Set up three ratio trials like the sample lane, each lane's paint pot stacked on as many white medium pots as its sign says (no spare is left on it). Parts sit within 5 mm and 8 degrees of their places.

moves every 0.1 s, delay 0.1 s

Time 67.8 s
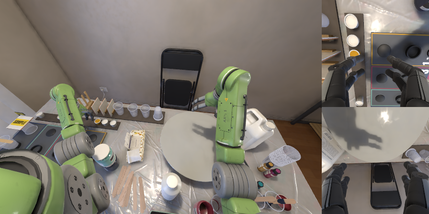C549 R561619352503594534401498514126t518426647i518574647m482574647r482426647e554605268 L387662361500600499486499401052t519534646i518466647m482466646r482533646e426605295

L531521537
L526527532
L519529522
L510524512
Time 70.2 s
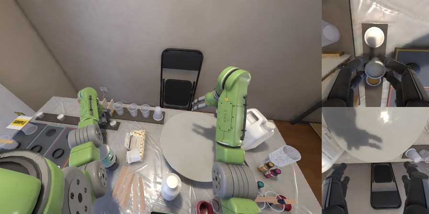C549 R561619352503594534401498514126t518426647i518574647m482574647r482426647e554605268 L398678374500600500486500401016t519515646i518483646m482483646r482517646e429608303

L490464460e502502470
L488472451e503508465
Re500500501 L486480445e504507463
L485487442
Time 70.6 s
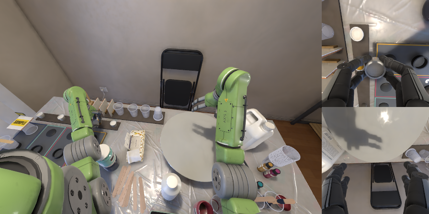C549 R561620352503594534401498514126t518426647i518574647m482574647r482426647e554605268 L393666357500600501486501401015t519515646i518484646m482483646r482517646e430610291

L484492441
L484497441
L485499441
L485502441
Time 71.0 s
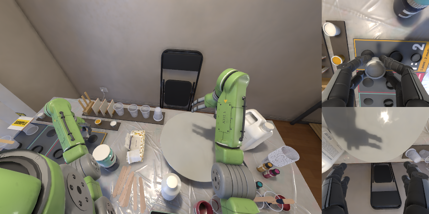C549 R561621353503594534401498514126t518426647i518574647m482574647r482426647e554606268 L387664334500600501486501401015t519515646i518484646m482483646r482517646e433614275

L485505441
L485510441
L485514443e511513476
Re500500501 L486521447e510517480
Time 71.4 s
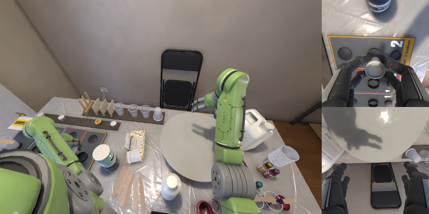C549 R561621353503594534401498514126t518426647i518574647m482574647r482426647e554606269 L380667308500600501486501401015t519515646i518484646m482483646r482517646e439618260

L489527454
L492531466
L495533478
L497528488
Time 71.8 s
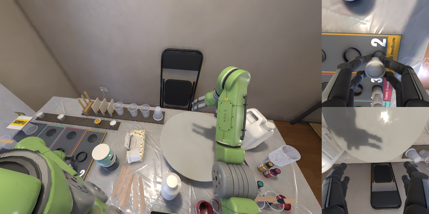C549 R561619353503594534401498514126t518426647i518574647m482574647r482426647e554605269 L376676294500600500486501401015t519515646i518484646m482483646r482517646e441622256

L499520495
L500510498
hold
hold
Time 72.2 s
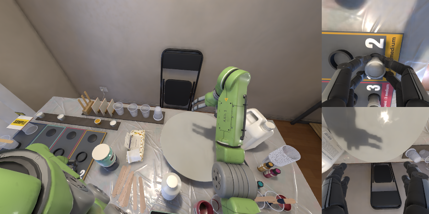C549 R561619353503594534401498514126t518426647i518574647m482574647r482426647e554605269 L376684292500600500486500401015t519515646i518484646m482483646r482517646e442626254

hold
L501503499
L501507499
L500508499
L500506499
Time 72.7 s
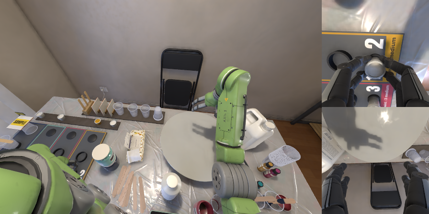C549 R561619353503594534401498514126t518426647i518574647m482574647r482426647e554605269 L376685292500600500486500401015t519515646i518484646m482483646r482517646e443626254

hold
L501500499
hold
hold
hold
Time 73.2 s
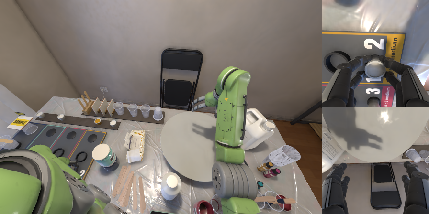C549 R561619353503594534401498514126t518426647i518574647m482574647r482426647e554605269 L376687292500600500486500401015t519515646i518484646m482483646r482517646e443627254

hold
hold
L500500500
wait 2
L500499499
hold
Lt500497499i500504499m500504499r500496499
Lt500499500i500501500m500501500r500499500
Lt500501500i500499500m500499500r500501500
Lt500502500i500499500m500498500r500502500
Lt500502500i500498500m500498500r500502500
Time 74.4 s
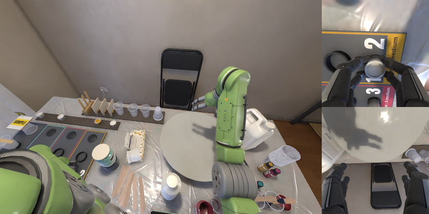C549 R561619353503594534401498514126t518426647i518574647m482574647r482426647e554605269 L375687292500600500486500401018t519517647i518482647m482482646r482518646e442627254

Lt500503500i500497500m500497500r500503500
Lt500509500i500491500m500492500r500508500
Lt500514500i500487500m500487500r500513500
Lt500513500i500488500m500488500r500512500
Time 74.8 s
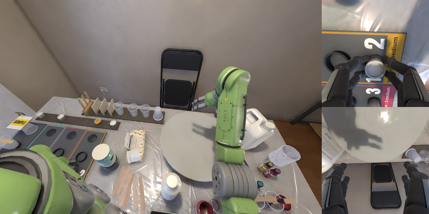C549 R561619353503594534401498514126t518426647i518574647m482574647r482426647e554605269 L375687292500600500486500401031t519524647i518476647m482476647r482524647e442627254

hold
hold
hold
L500494499i500499500
L500485499
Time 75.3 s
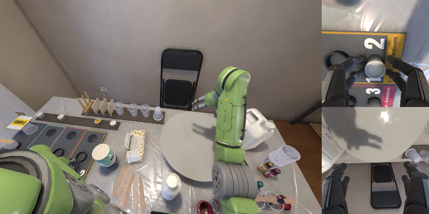C549 R561619353503594534401498514126t518426647i518574647m482574647r482426647e554605269 L375687292500600500486500401051t519534647i518467647m482466647r482533647e442627254

L502475501
L505467506
L510468518
L517478534
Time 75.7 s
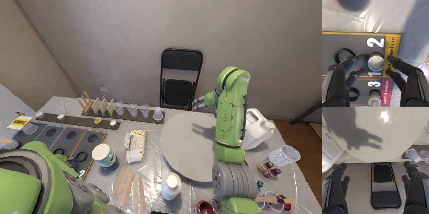C549 R561619353503594534401498514126t518426647i518574647m482574647r482426647e554605269 L376676294499600500486500401052t519534647i518466647m482466647r482534647e442622255

L522489547
L524496552
L525499553
L526500553
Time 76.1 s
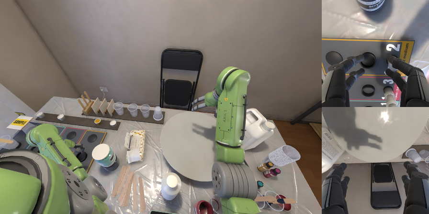C549 R561619353503594534401498514126t518426647i518574647m482574647r482426647e554605269 L385672314500600499486499401052t519534647i518466647m482466647r482534647e440619262

L526499553
L526499552
L526499553
L526500553
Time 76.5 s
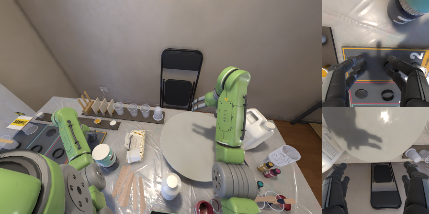C549 R561619353503594534401498514126t518426647i518574647m482574647r482426647e554605268 L395672333500600499486499401052t519534647i518466647m482466647r482534647e438617270

L525499553
L525499553
L525501552
L525504551
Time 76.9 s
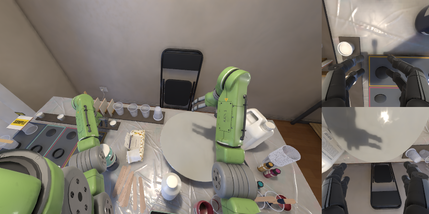C549 R561619353503594534401498514126t518426647i518574647m482574647r482426647e554605268 L405672355500600499486499401052t519534647i518466647m482466647r482534647e437613285

L520508543
L513512529
L507512514
R500499498
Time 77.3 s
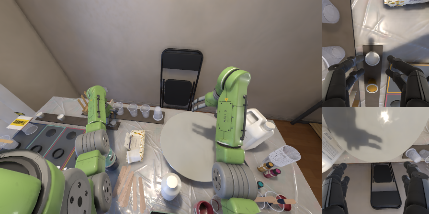C549 R561619352503594534401498514126t518426647i518574647m482574647r482426647e553605268 L413676372500600499486499401052t519534647i518466647m482466647r482534647e437609299

hold
hold
L500500499
hold
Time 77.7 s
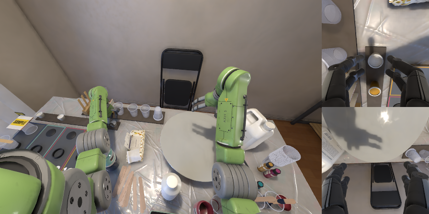C549 R560619352503594534401498514126t518426647i518574647m482574647r482426647e554605268 L414677374500600500486500401052t519534647i518466647m482466647r482534647e437610300

hold
L500505498t500494500i500506500m500506500r500494500
L500511498t500489500i500511500m500511500r500489500
L500518498t500488500i500512500m500512500r500488500
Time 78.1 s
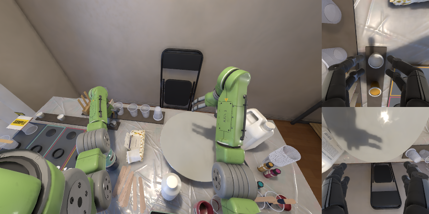C549 R560619352503594534401498514126t518426647i518574647m482574647r482426647e553605268 L414679373500600500486500401046t519531647i518469647m482469647r482531647e437611300

L500521499t500488500i500512500m500512500r500488500
L501519498t500497499i500504499m500503499r500497499
L500512499t500494498i500509497m500509497r500491497
L501505499t500495498i500508497m500508497r500492497
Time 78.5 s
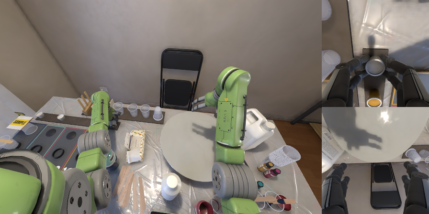C549 R560619352503594534401498514126t518426647i518574647m482574647r482426647e554605268 L414687373500600500486500401023t519519647i518480647m482480646r482520647e437613300

Lt500494499i500508498m500508498r500491498
hold
L500498499i500507498
L500491498500501500500m500506498
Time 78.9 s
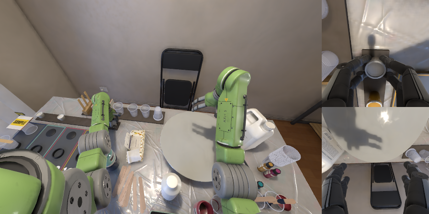C549 R560619352503594534401498514126t518426647i518574647m482574647r482426647e553605268 L414688373500600500486500401016t519516646i518484645m482484645r482516645e437613300

L499482495
L493475483e500503484
L486474468t499496498e499508474
L480479456
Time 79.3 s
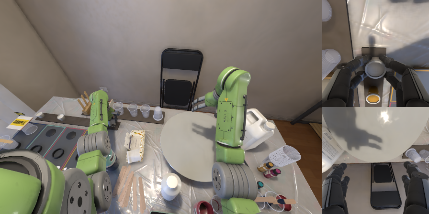C549 R560619352503594534401498514126t518426647i518574647m482574647r482426647e553605268 L413682371500600500485500401016t519516646i518484645m482484645r482516646e437613297

L477486450
L475493447
L475495447
L476495447
